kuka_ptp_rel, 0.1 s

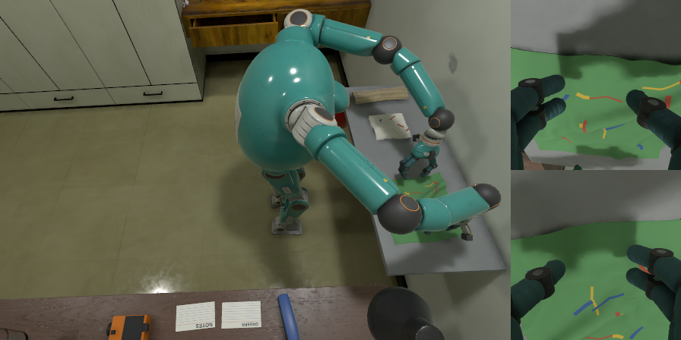R joints 71 83 -75 89 -84 74 19, 455 -446 885, -3 0 -100, -100 -3 3, 55, tips 0 -36 145, 12 35 147, -12 35 147. L joints 107 -1 -99 48 -57 57 63, 440 -232 885, -7 -30 -95, 100 2 -8, 54, tips 0 36 146, 12 -35 147, -12 -35 147. Torso joints 482. Base. Camera -124 -782 1840, -3 53 -85, 100 -2 -5

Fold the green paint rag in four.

R: PTP_REL {A1 -0.12, A2 0.04, A3 -0.03, A4 0.06, A5 -0.05, A6 -0.14, A7 0.00}
R: GRIP(55.6)
L: PTP_REL {A1 -0.07, A2 -0.23, A3 -0.03, A4 -0.26, A5 0.00, A6 -0.03, A7 -0.04}
L: GRIP(54.6)
